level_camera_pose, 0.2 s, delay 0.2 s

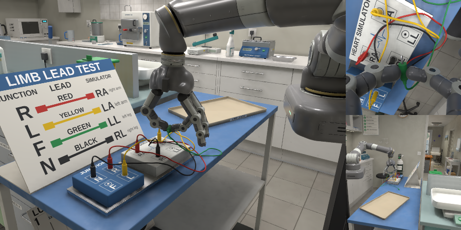R -6 290 714, -4 100 1, 97 4 -25, 6, tips 0 -16 157, 30 94 176, 0 14 159, -30 94 176. Base. Camera 409, 0 33 94, 100 -1 0
R498573429496600501597504475006t500500500i500500500m500500500r500500500 B500500500

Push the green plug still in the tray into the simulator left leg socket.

R489564435509600501599491513000t500504498m500495498
